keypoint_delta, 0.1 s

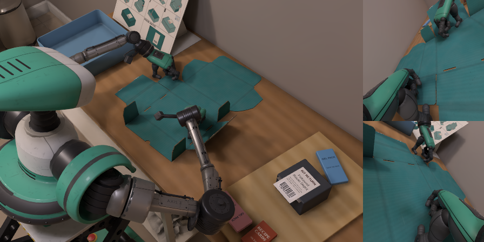R -41 1157 954, 1 100 2, 10 -2 99, 30, tips 14 16 107, 16 78 108, 6 44 74, -10 40 66, -22 39 60. L -132 1156 1211, 13 99 -5, -93 14 33, 30, tips 14 -15 107, 16 -77 107, 6 -43 74, -10 -40 66, -21 -39 60. Base. Camera 1157, -5 76 65, 100 6 0

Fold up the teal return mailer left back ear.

R502510499499501495500501504t502498501i500500500m500500499r500500500l500500500 L503493500504500497496501500t502498499i500500500m500500500l501501500 B500500500
